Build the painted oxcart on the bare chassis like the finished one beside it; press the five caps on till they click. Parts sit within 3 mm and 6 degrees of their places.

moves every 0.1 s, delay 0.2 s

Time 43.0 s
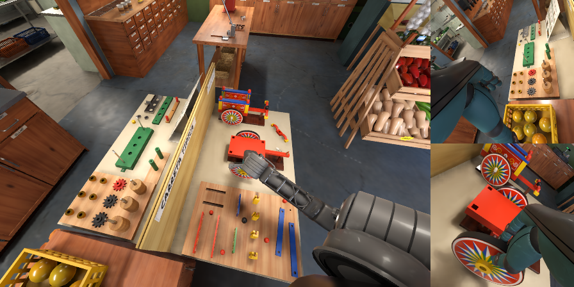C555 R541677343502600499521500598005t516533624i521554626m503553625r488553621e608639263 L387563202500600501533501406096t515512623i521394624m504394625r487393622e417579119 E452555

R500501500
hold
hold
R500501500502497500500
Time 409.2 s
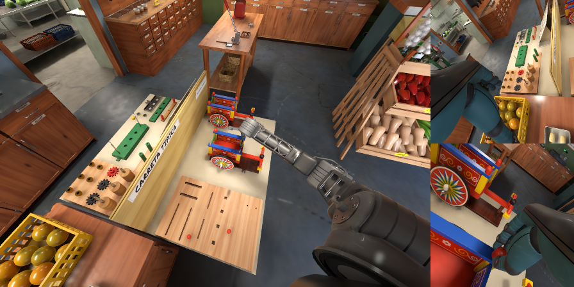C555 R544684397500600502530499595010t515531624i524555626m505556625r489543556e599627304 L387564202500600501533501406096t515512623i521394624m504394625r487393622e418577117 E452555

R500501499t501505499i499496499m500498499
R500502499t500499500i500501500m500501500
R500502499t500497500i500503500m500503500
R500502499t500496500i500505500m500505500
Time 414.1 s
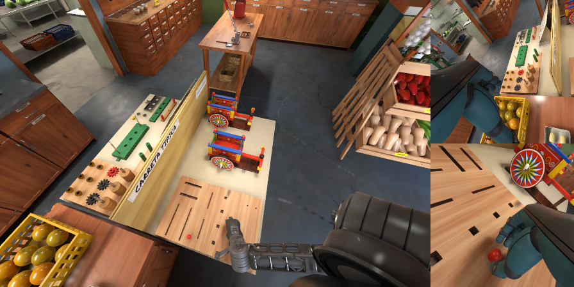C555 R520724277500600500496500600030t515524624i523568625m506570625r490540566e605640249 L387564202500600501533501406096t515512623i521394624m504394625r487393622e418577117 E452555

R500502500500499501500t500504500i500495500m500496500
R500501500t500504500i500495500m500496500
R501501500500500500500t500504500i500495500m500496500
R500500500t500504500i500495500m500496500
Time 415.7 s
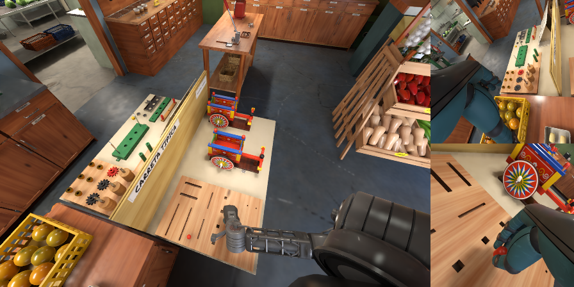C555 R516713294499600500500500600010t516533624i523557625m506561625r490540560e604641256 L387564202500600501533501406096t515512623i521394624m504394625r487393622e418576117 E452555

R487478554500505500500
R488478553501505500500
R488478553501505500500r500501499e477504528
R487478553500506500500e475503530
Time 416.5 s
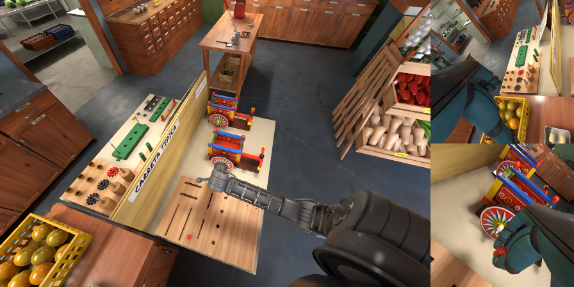C555 R505692343500600500518500598010t515533624i523557625m506561625r490542556e582646280 L387564202500600501533501406096t515512623i521394624m504394625r487393622e418576117 E452555

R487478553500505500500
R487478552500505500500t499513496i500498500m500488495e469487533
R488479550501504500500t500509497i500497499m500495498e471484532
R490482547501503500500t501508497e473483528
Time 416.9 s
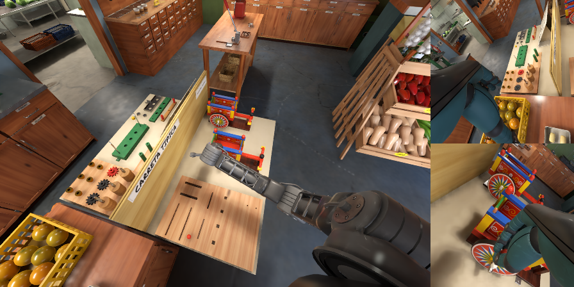C555 R500684364500600500524500597000t516541622i522550623m505557624r490543556e571643290 L387564202500600501533501406096t515512623i521394624m504394625r487393622e418576117 E452555

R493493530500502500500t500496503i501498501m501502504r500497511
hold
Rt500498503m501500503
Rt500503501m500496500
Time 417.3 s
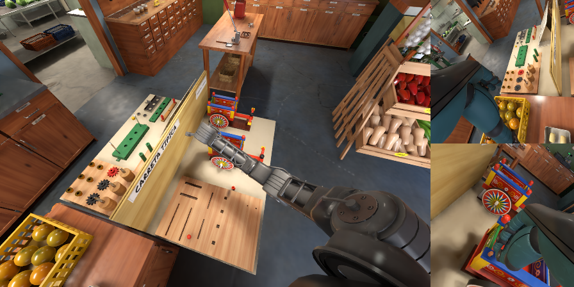C555 R496677382500600500529500596000t515543622i523552625m506553623r490542557e560637301 L387564202500600501533501406096t515512623i521394624m504394625r487393622e418577117 E452555

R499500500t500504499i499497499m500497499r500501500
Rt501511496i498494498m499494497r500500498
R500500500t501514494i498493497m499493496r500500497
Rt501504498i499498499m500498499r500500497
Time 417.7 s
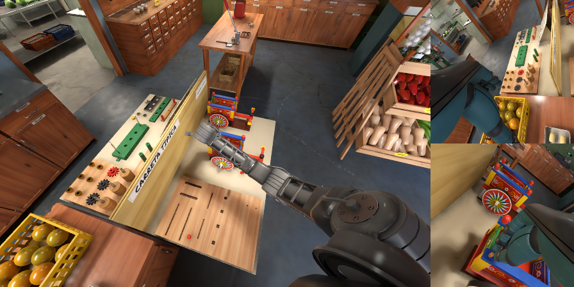C555 R496678382500600500529500596000t515541625i524551626m506552625r490540566e560637302 L387564202500600501533501406096t515512623i521394624m504394625r487393622e418577117 E452555

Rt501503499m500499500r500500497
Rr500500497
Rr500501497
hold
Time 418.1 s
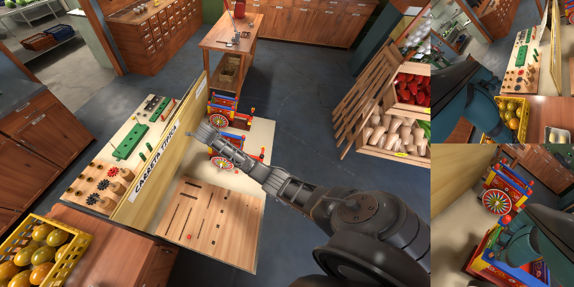C555 R496678382500600500529500596000t515542624i524550625m506551625r490540563e560637302 L387564202500600501533501406096t515512623i521394624m504394625r487393622e418577117 E452555

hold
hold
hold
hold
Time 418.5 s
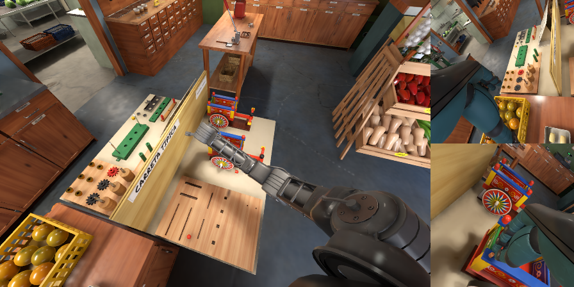C555 R496678382500600500529500596000t515542624i523550625m506551625r490541560e560637302 L387564202500600501533501406096t515512623i521394624m504394625r487393622e418577117 E452555

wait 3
Rt500502499i500501500
Rt500490502i503514503m499494493r500500501
Rt500475504i501532504m499487475r500500502
Rt498461502i495543501m500490459r500499504
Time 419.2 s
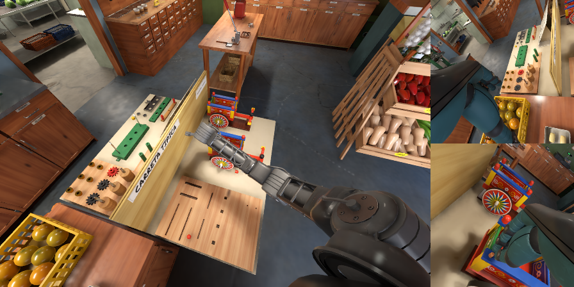C555 R496678382500600500529500596000t515542624i524552625m506551625r490541560e560637302 L387564202500600501533501406096t515512623i521394624m504394625r487393622e418577117 E452555

Rt500456497i492539496m501500459r500499505
Rt500468495i494524495
Rt501482496i494512496
Ri497507497
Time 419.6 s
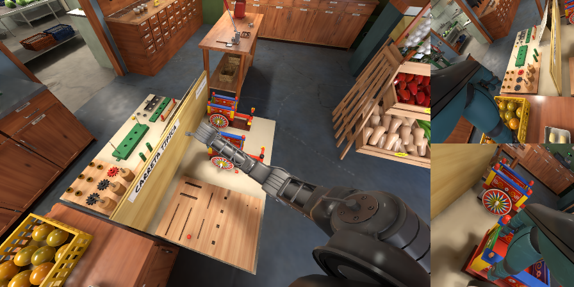C555 R496678382500600500529500596054t514499626i519596627m506541579r490540565e560637302 L387564202500600501533501406096t515512623i521394624m504394625r487393622e418577117 E452555

hold
hold
hold
hold
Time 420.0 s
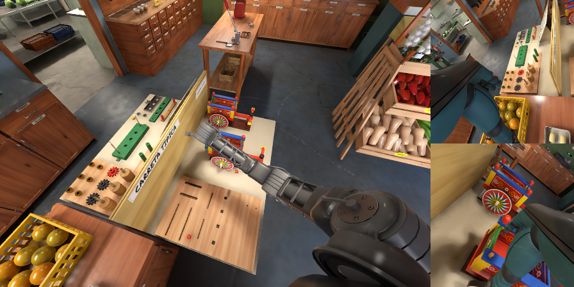C555 R496678382500600500529500596070t515488623i516601625m506543575r490540566e560637302 L387564202500600501533501406096t515512623i521394624m504394625r487393622e418577117 E452555

hold
R503491493501500501500t500514501i499493500
R507483483501500502500t500517501i499489500
R515488466502500504500t500515501
R521496452503499506500t500513500i500490499
R525501443504499507500t500514500i500488500
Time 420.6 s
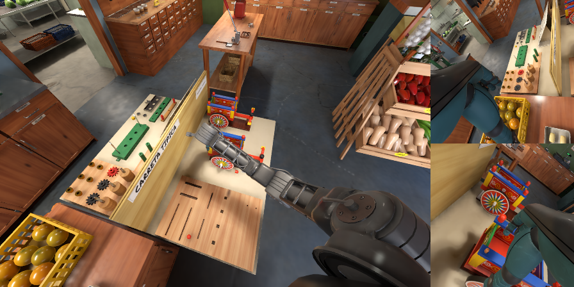C555 R498673375497600502529499596049t515503624i515591625m506543575r490540566e567640297 L387564202500600501533501406096t515512623i521394624m504394625r487393622e418577117 E452555

R526500444505500507500t500513500i500487500e550509459
R530501445505500508500t500511500i500487500e554502457
R535502450505499508500t500509500i500488500e557495454
R542509463504499509500t500499500i500498500e559486455
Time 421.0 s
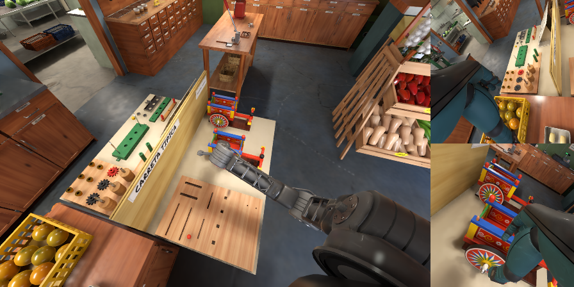C555 R508673354487599509528495596030t515516624i515579625m506543575r490540566e583644284 L387564202500600501533501406096t515512623i521394624m504394625r487393622e418577117 E452555

R546518480505499509500t501505499i501493499m500500498r500500499e558477459
R542533499505499509500t500503500i500497500m500501500r500500501e544477469
R534545514505499509500e527483480
R527550524505500509500t500499500i500501500m500500501r500500501e512492489
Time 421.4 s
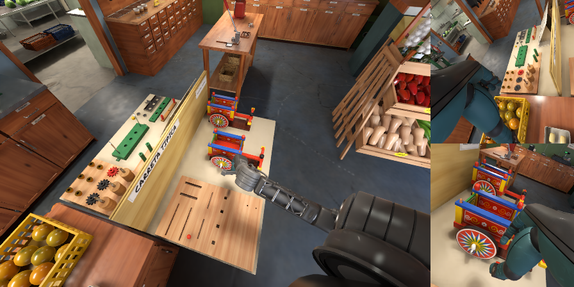C555 R527681341472595516527492596018t515523624i515569625m506543573r490540565e612636262 L387564201500600501533501406096t515512623i521394624m504394625r487393622e418576117 E452555

R524551526505500509500t501507499i501492499m500500499r500500498e502499494
R523551526505499508500t500499500i499500500m500499500r500500499e494505497
R521552526505499507500t500505499i500495499m500500499e486510499
R512552522504500507500t499498501i499504501m500500501r500500501
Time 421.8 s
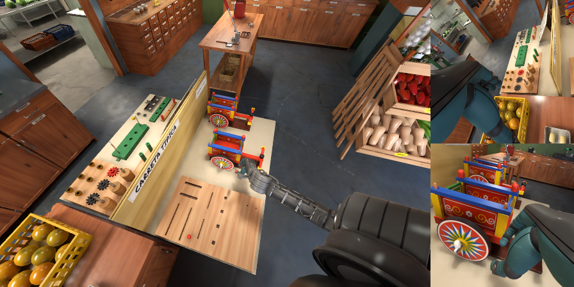C555 R538702352460589522527488596013t516527624i516565625m506544574r490540565e614635259 L387564202500600501533501406096t515512623i521394624m504394625r487393622e418576117 E452555

R502551516503500506500
R496542509502500503500
R493530505501500501500i500501500
R495516502
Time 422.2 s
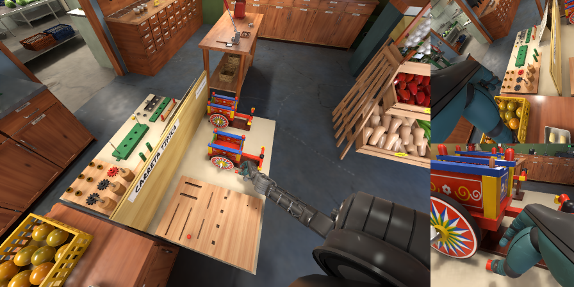C555 R540723360452584526528486595016t515525625i515569626m506544574r490540566e601643258 L387564201500600501533501406096t515512623i521394624m504394625r487393622e418576117 E452555

hold
hold
R500500501
hold
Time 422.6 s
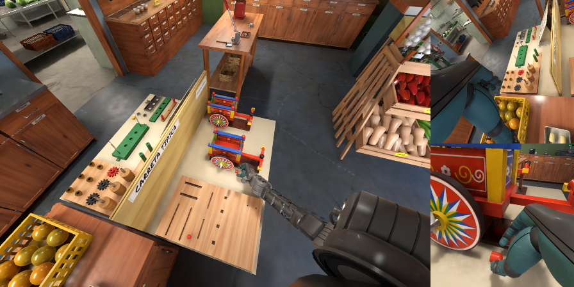C555 R539727360452584526528486595017t515525625i515569626m506544574r490540566e596645258 L387564202500600501533501406096t515512623i521394624m504394625r487393622e418576117 E452555

hold
R499504501500499500500
R498508502500498500500
R497510504
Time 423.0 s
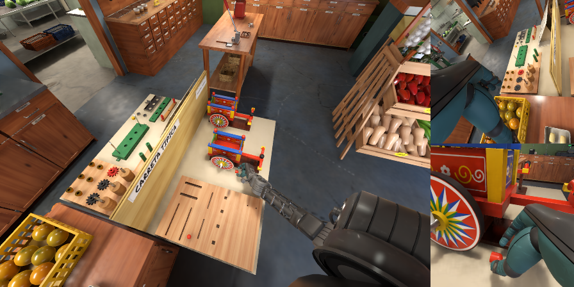C555 R539728360452584526527486595017t515525625i515569626m506544574r490540566e595645258 L387564202500600501533501406096t515512623i521394624m504394625r487393622e418576117 E452555

R497511505
R497511504
R498508503
R500505502
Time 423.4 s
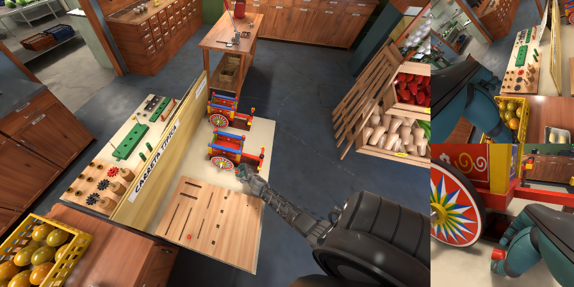C555 R538732362452584525526486596017t515525625i515569626m506544574r490540566e592646259 L387564202500600501533501406096t515512623i521394624m504394625r487393622e418576117 E452555

R500504500
hold
hold
R499501501498500500500t498503499i500496499
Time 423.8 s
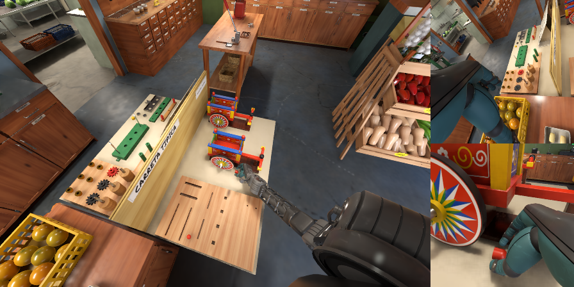C555 R538733363452584525526487596016t517525625i515569626m506544574r490540566e589647260 L387564202500600501533501406096t515512623i521394624m504394625r487393622e418577117 E452555

R500500501495501501500t499509498i501491498m500500498r500500498
R500500502494501502500t500514496i502486496m500500497r500500497e519491521
R500501500494501502500t501515496i502486496m500500497r500500497
R501501500496500501500t500508498i501492498m500500497r500500497
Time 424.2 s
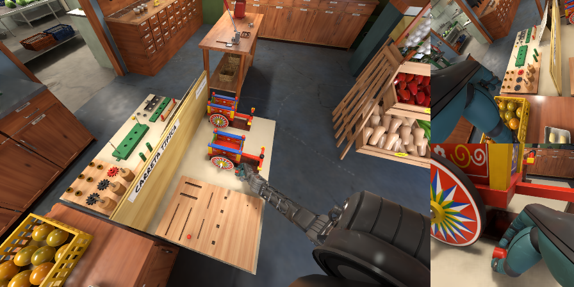C555 R537733363450584520527493596006t516532623i516562624m506544573r490540564e595645266 L387564201500600501533501406096t515512623i521394624m504394625r487393622e418576117 E452555

R500502498498500500500t500504499i500496499m500500497r500500497
Rt500502500i500498500m500500497
Rt499500500i499500500m500500497r500500497
Ri500499500m500500497r500501498
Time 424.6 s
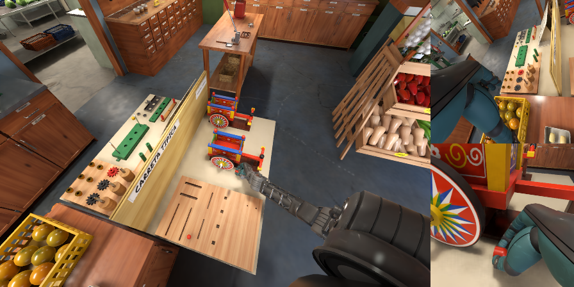C555 R538733363450585518528496596005t516532623i516561624m506544569r490540561e597643269 L387564202500600501533501406096t515512623i521394624m504394625r487393622e418577117 E452555

Rt500506498i501493498
Rt500512496i502488496m500501498r500501499
R500501499m500501498r500501498
Rt500513497i501487496m500501498
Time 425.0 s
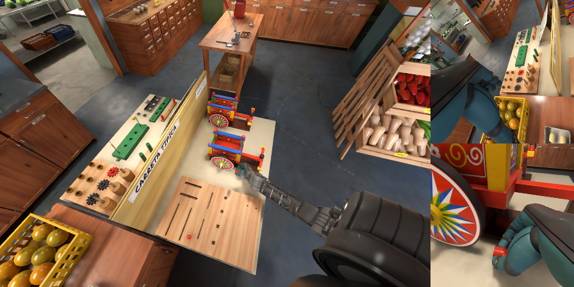C555 R538733363450585518528496596005t516533623i516561624m506544566r490541558e597643269 L387564202500600501533501406096t515512623i521394624m504394625r487393622e418577117 E452555

Ri502487496m500500498r500501498
Rm500500498r500501499
Rt501509497i502490497m500500499
Rt500503499i500497499m500500501
Rt500499500i499501500r500499501
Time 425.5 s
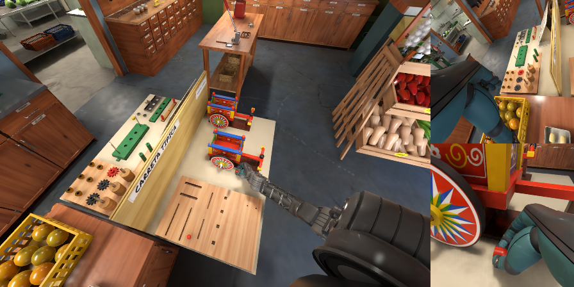C555 R538733363450585518528496596005t516533624i516561624m507545563r490543556e598643269 L387564202500600501533501406096t515512623i521394624m504394625r487393622e418577117 E452555

Rt500498500i499503500
hold
hold
hold
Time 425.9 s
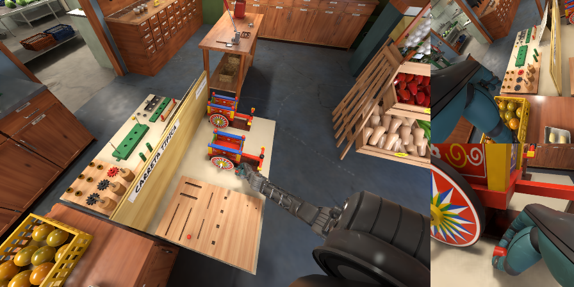C555 R538733363450585518528496596008t516531624i516563624m507545564r490542557e598643269 L387564202500600501533501406096t515512623i521394624m504394625r487393622e418577117 E452555

Ri500499500
R500501500t500498500i500501500m500500502r500499502
Rt499497501i500502501m500498504r500499505
Rr500499505
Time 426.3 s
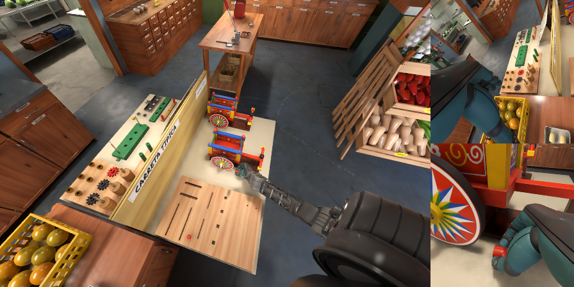C555 R538734363450585517528496596009t516530623i515564624m507545564r490542557e597643269 L387564202500600501533501406096t515512623i521394624m504394625r487393622e418577117 E452555

Rt499497501m500499503
Rt499497500m500500502
Rt499503500i500496500m500501506r500500504
hold
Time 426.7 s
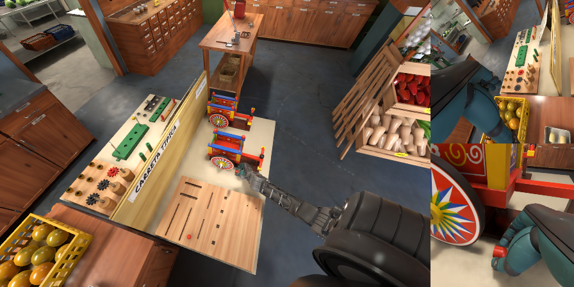C555 R538734363450585518528496596010t516529624i515566625m507543568r490540562e597643269 L387564202500600501533501406096t515512623i521394624m504394625r487393622e418577117 E452555

Ri500495500
Rt499503500i500495500
Rt499504500
Rt499503499i500497499
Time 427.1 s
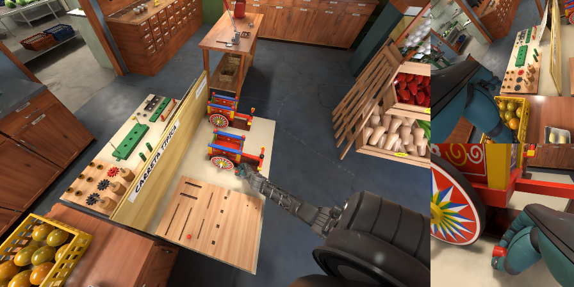C555 R538734363450585517528497596008t516530624i515563626m507544574r490540566e597643269 L387564202500600501533501406096t515512623i521394624m504394625r487393622e418577117 E452555

Rt500508498i501493498m500500498r500500498
Rt500512496i502489496m500500497r500500497
Rt500513496i502489496
Rt500514496i502488496m500500497r500500497
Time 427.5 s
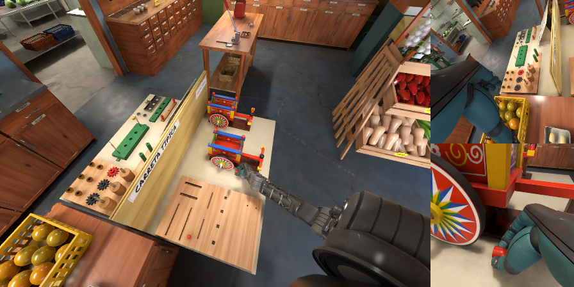C555 R538734363450585517527497596006t516531624i516560625m507544573r490540564e597643269 L387564202500600501533501406096t515512623i521394624m504394625r487393622e418577117 E452555

Rt500513496m500500497r500500497
Rm500500497
Rm500500497r500500497
R501500498
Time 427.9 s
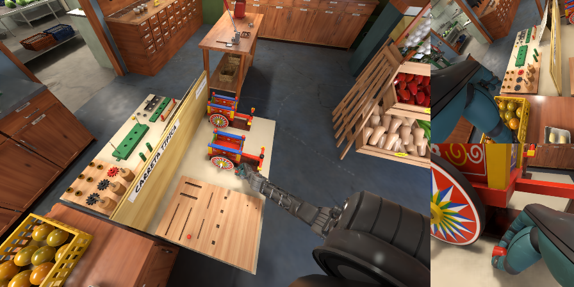C555 R538734363450585517528497596005t516532624i516560625m507544569r490540561e597643269 L387564202500600501533501406096t515512623i521394624m504394625r487393622e418577117 E452555

R503496487m500500497r500501497
R506489477500499498500t500511497i502489497m500500497
R506471478499495491500t500507498i501493498r500501498
R502453487497491484500t500506499i501494498r500501499
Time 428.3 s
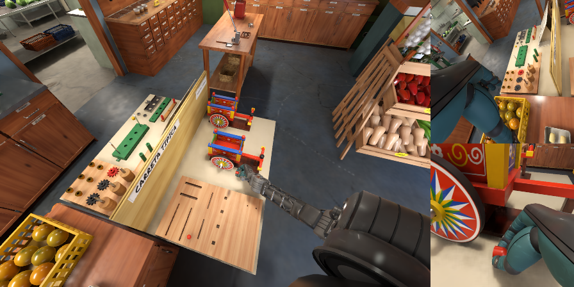C555 R538733359450585517527497596005t516532624i516560625m507544566r490541558e599643267 L387564202500600501533501406096t515512623i521394624m504394625r487393622e418577117 E452555

R498443494496489479500t501507499i501492498
R494441497496487476500t501509498i501491497m500501499e532462550
R490443500496485474500t501511497i501490497r500501499
R485447504498485473500t501512496i501489496m500501499
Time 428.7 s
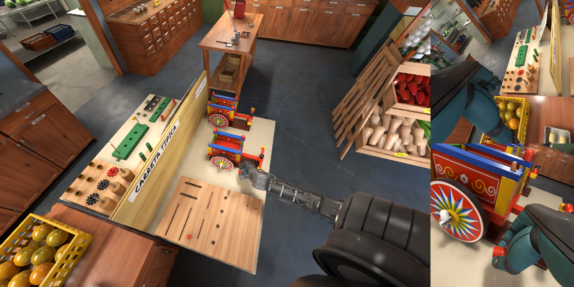C555 R540710353476597508511495599006t515532625i516561625m507544564r490542557e618628278 L387564201500600501533501406096t515512623i521394624m504394625r487393622e418576117 E452555

R474455505500486472500t501513496i502488496
R464464509501486472500
R456476513502485473500
R452487514504485474500t501511497i501490497m500500499
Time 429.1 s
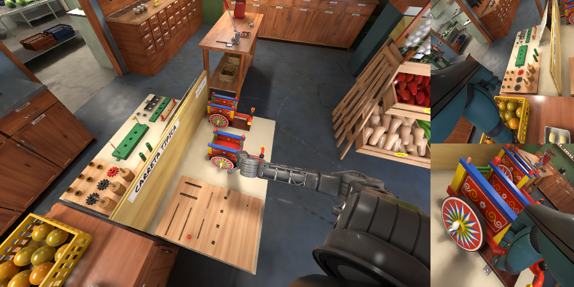C555 R531690356515599507488495599006t516532624i516560625m507545563r490543556e611624297 L387564202500600501533501406096t515512623i521394624m504394625r487393622e418576117 E452555

R448494515506486474500t501507498i501494498
R447497517508486474500t501506498m500499501r500500501
R448495522509486475500i501494499r500499502
R453491529510486476500m499499502
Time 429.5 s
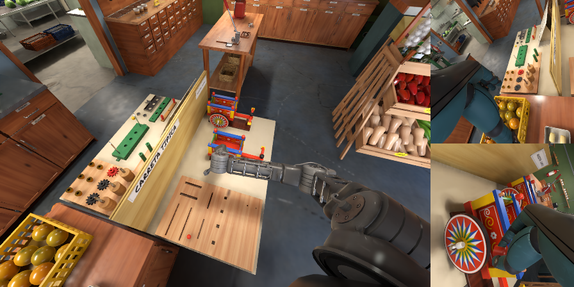C555 R514686362546587519468496595006t516532624i515561625m507545563r490543556e591631305 L387564201500600501533501406096t515512623i521394624m504394625r487393622e418576117 E452555

R464485537510487479500t501508498i501492498
R478483540510488482500t501508498i501490497m500501500r500500499
R490494532508491487500t501510497i502489496m500501499r500501499
R495507518505495492500t501511497i502488496
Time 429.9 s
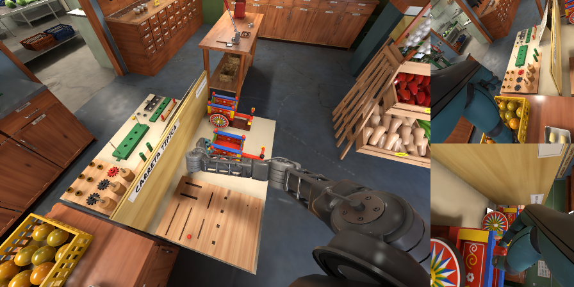C555 R496680379568559543448498585006t516532624i515561626m506544564r490542557e561629311 L387564202500600501533501406096t515512623i521394624m504394625r487393622e418576117 E452555

R498509507t501513497i502487496m500500499r500501499
R499503503501499500500t501509498i501492498
Rt501506499i501495499
Rm500500501r500499501
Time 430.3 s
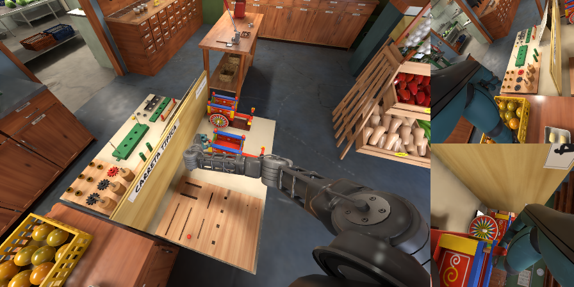C555 R494681384570552549444498583006t516532624i516561625m506545563r490543556e557629312 L387564202500600501533501406096t515512623i521394624m504394625r487393622e418576117 E452555

Ri501494498m500500502r500499502
hold
R501500499
R501500498499500502500
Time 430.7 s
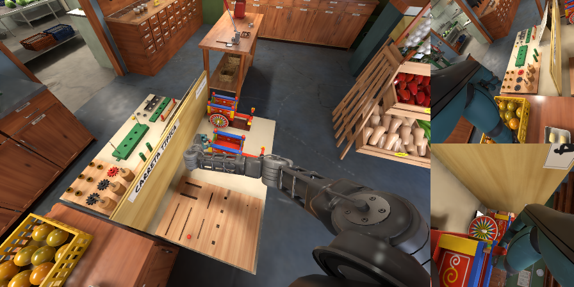C555 R495681384570552549443498582006t516532625i516561626m507545564r490542557e557629312 L387564202500600501533501406096t515512623i521394624m504394625r487393622e418576117 E452555

R501501498
R500503499500500501500
R499505500
R500506500
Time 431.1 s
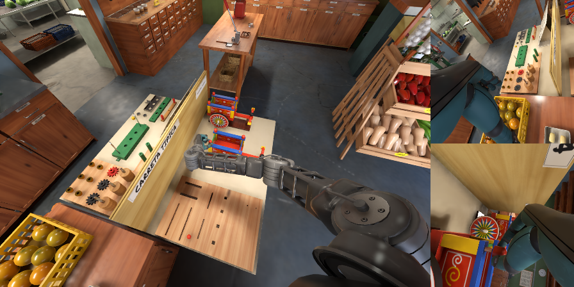C555 R495682383569554549444497582006t516532625i516561626m507545565r490542558e558629312 L387564202500600501533501406096t515512623i521394624m504394625r487393622e418576117 E452555

R500505500
R500506500
R500506500
R500505500
